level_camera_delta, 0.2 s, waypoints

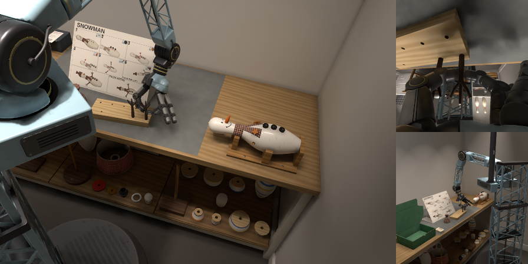R -141 887 966, -28 81 -52, 88 0 -47, 7, tips 0 -18 158, 30 124 157, 0 12 161, -30 123 159. Base. Camera 961, 7 71 70, 100 -10 0

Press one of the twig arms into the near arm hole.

R500500500500500500493t500511492i500493506m500481487r500494505 B500500500
